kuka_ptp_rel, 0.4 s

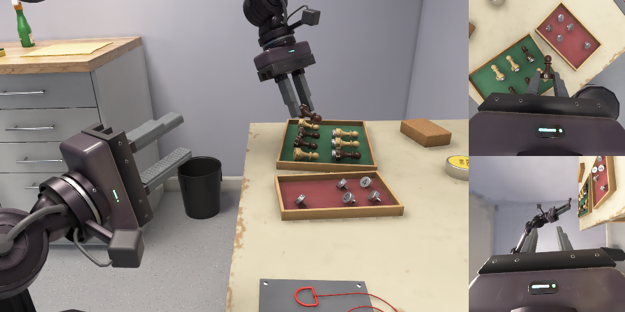R joints 46 15 -68 80 -23 36 -48, 451 219 181, -13 98 15, -2 15 -99, 38. L joints 23 122 -57 111 -24 14 -82, 386 555 117, 45 -2 -89, -8 -100 -2, 26. Torso joints 691. Camera 803 -10 350, -67 61 -43, 69 72 -5

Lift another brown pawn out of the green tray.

L: PTP_REL {A1 -5.68, A2 0.78, A3 13.99, A4 4.78, A5 -4.33, A6 10.22, A7 -16.89}
L: GRIP(0.0)
